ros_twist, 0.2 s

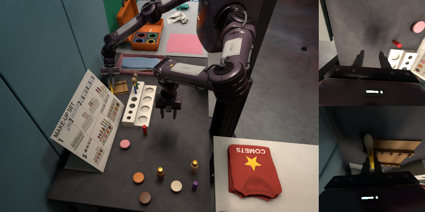R 627 -135 27, 7 58 -81, -98 -11 -17, 12. L 333 265 161, 0 0 -100, 97 -26 0, 44. Base. Camera 442 918 963, -7 -67 -74, -99 14 -3

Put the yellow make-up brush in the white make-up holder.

right_twist: {linear: {x: -0.002, y: -0.001, z: 0.005}, angular: {x: 0.00, y: 0.00, z: 0.00}}
right_gripper: {position: 0.008}
left_twist: {linear: {x: 0.000, y: 0.000, z: 0.000}, angular: {x: 0.00, y: 0.00, z: 0.00}}
left_gripper: {position: 0.044}
cmd_vel: {linear: {x: 0.000, y: 0.000}, angular: {z: 0.00}}
